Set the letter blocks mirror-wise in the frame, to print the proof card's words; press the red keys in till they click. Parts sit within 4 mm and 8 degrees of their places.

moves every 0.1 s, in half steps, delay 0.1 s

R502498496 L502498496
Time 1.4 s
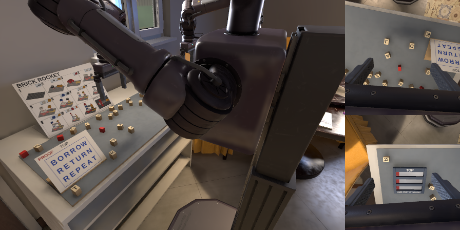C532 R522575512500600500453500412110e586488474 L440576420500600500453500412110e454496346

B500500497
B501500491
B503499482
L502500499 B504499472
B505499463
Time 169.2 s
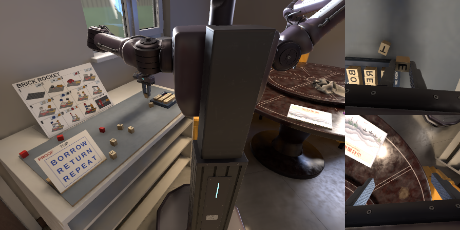C532 R651575494500600500400500497110e651488420 L461624515500600499418500557025e423529454

L581500561501498499500
L575500555e578492561
L554504540e565488545
L533506524e545494528
L514508508e523502514
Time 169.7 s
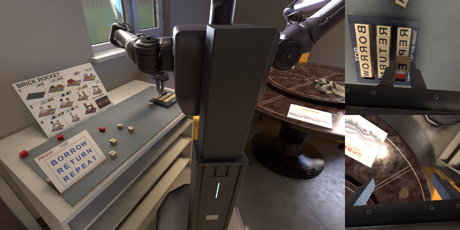C532 R652575494500600500400500497110e651488420 L481625530500600499417500556025e443528471

L501502501e508506506
hold
hold
hold
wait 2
L496500496
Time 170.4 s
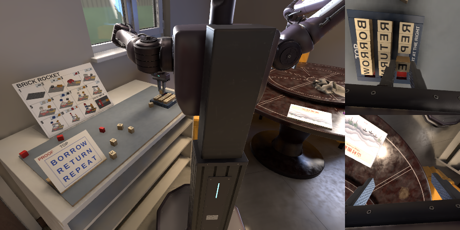C532 R652575494500600500400500497110e651488420 L481625530500600500417500556025e444529471

hold
hold
L499498499
hold
L499502499500498500500
L500510500
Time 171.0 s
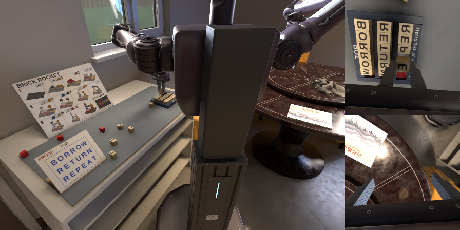C532 R652575494500600500400500497110e651488420 L481625530500600500417500556025e444529471

L500518500499498501500
L499520499
L499516499
L499510496
L497504497
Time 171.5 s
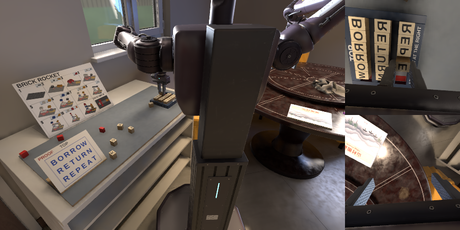C532 R652575494500600500400500497110e651488420 L481630530500600499416500555025e445531473

L496502499
L496504499
L497508494
L497510494
L497510494
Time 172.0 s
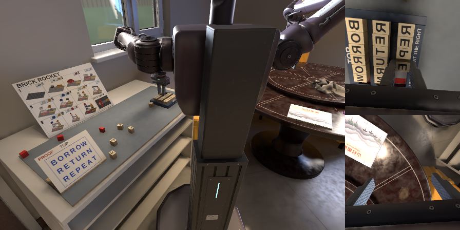C532 R652575494500600500400500497110e651488420 L480632530500600499416500555025e445532473

L497508494
hold
hold
L499498499500500500510
L499498499500500500506
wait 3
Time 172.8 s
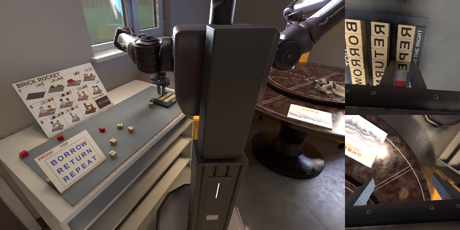C532 R652575494500600500400500497110e651488420 L480633530500600499416500555030e445533472

hold
L499496496
L499482496
L497470497
L496472493501506499500
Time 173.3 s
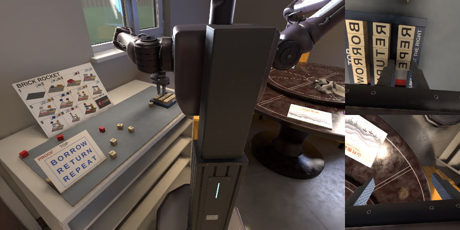C532 R652575494500600500400500497110e651488420 L480631529500600499416500555031e444532472

L490480484500514500507
L479490465500532500500
L466498443500552500500e458480469
L456500425500564500500e443478455
L450498414500570500500e441480446
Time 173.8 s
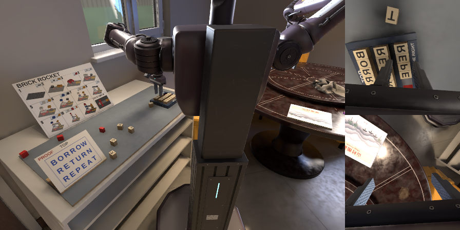C532 R652576494500600500400500497110e651488420 L475627520499600500437500578038e437528467

L448498411500574500500
L449500412500574500500
L450500414499574499500e442508428
L450500414499574499500e443514418
L449500412500574500500e452518415
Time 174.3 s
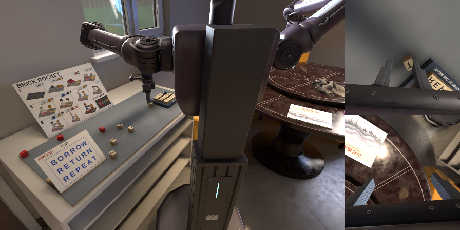C532 R651575494500600500400500497110e651488420 L461627496500600500502500600038e419525448

L450498411499574501500e455530407
L449498412500576500500
L449500412500576500500
L450500411500574500500
L450500411500574500500
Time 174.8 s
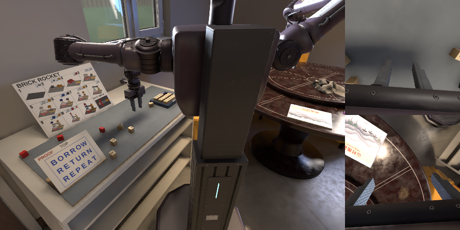C532 R651575494500600500400500497110e651488420 L446627470500600501572499569038e406536412

L452500412500576500500e503524381
L450500414499574501500e513496391
Re500496503 L450502417499572501500e520476401
Re497500503 L457506427500568500500e524464417
L470512445500552500500e518470448
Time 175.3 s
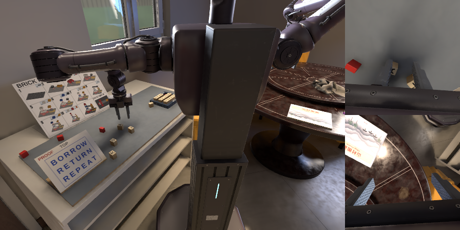C532 R651575494500600500400500497110e651487421 L434628449500600500599500514038e409537386

L480514466501534501500e513486470
L490510484500516500500
L497504494500504500500
hold
hold
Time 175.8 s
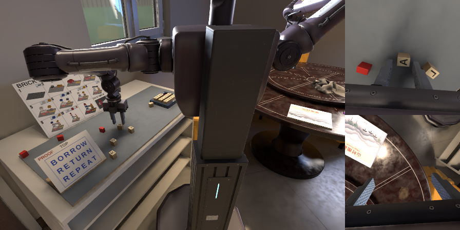C532 R651575494500600500400500497110e651488421 L430630443500600501600500492038e412532377

hold
hold
L501500499
L503500500
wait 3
L501512496
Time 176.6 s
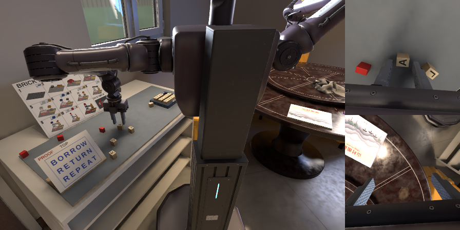C532 R651575494500600500400500497110e651488420 L430630443500600501600500492038e412533377

L501524496499502501500
L501524496
L500518497500500500500
L500510497
hold
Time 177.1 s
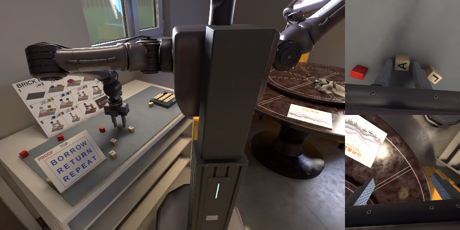C532 R651575494500600500400500497110e651488420 L430635443500600500600500491038e411532380

hold
L499498499500500500462
hold
hold
L501500499
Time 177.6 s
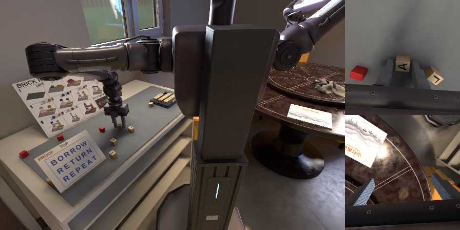C532 R651575494500600500400500497110e651488420 L430636443500600500600500491026e411532380

hold
hold
L500500497
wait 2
L500482497
L501464499
L503448503500496500500
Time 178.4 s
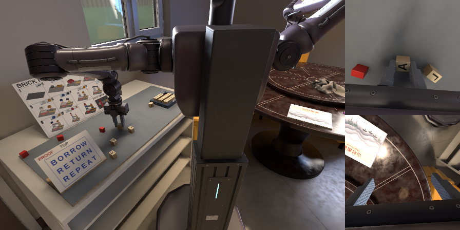C532 R651575494500600500400500497110e651488420 L430632442500600500600500491025e412532378

L506444508500490500500e501492499
L517460528500474500500e487484533
L531484551500456500500
L543496573500440500500
L548498588500428500500
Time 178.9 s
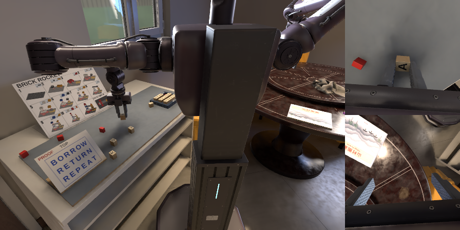C532 R651575494500600500400500497110e651487421 L435624451500600500599500517025e409530385

L552500592500424500500
L555500592500424500500
L555498589501424501500
L555498589503424500500
L555498589501424499500e526512607
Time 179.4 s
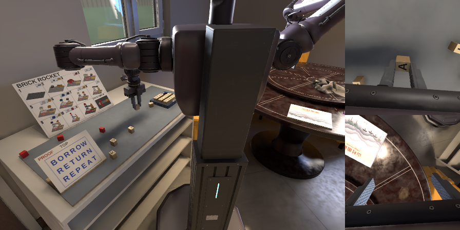C532 R651575494500600500400500497110e651487420 L452624479500600500557500582025e408539423

L554498590500424500500e536492612
L554498590500424500500e544474609
Re497498506 L552498589501424501500e554464602
L552498589501424501500e562456596
L552498589500424500500e575458592
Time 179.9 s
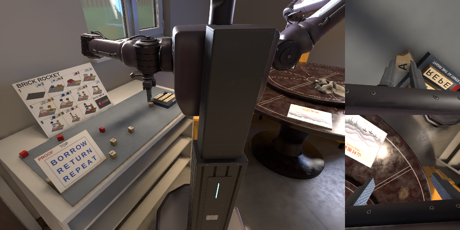C532 R651575494500600500400500497110e651487420 L465624502500600500495500600025e418534447

L551498590501424499500e574480579
L552498589503424500500e578498572
L551500585500426500500e585498568
L547500578500432500500e584508558
L534504557503448500500e565516540
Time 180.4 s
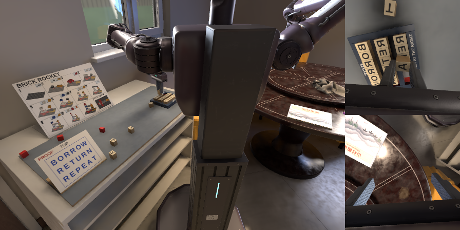C532 R652575494500600500400500497110e651487420 L481624530500600499427501568025e443529471

L520510534503466500500
L507506516501484499500
hold
hold
hold
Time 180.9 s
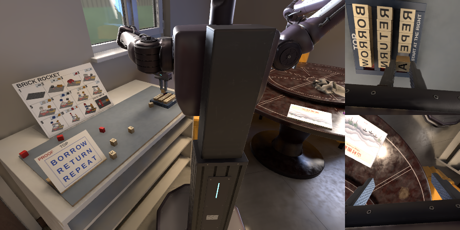C532 R651575494500600500400500497110e651487420 L484625535500600500417500556025e448531474

hold
hold
hold
L496498496
hold
hold
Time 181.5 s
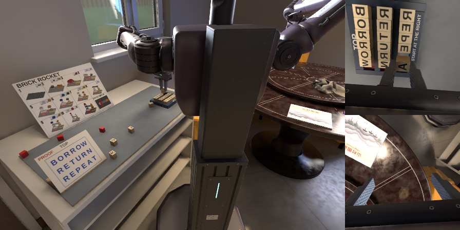C532 R652575494500600500400500497110e651487420 L484625534500600500417500556025e448531474

hold
L499508499500498500500
L499518499
L499520496
L499518496
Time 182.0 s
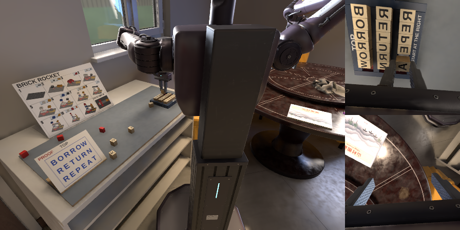C532 R652575494500600500400500497110e651487420 L484628534500600500417500555025e448533474

L497514497
L497508497
L497504497
L496502499
L496504496
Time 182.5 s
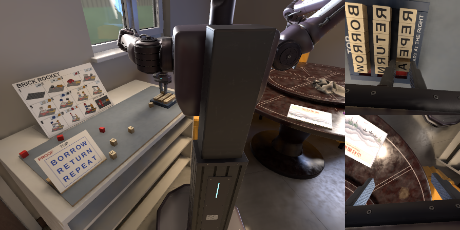C532 R652575494500600500400500497110e651487420 L483631534500600500417500555025e448534474

L497508494
L497512494
L497510494
hold
L499500496
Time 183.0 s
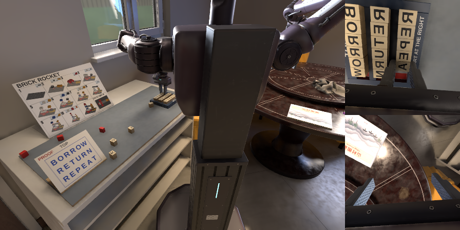C532 R652575494500600500400500497110e651487420 L483633534500600500417500555025e448535474

hold
hold
L499500496499500501510
L499500496499500501506
hold
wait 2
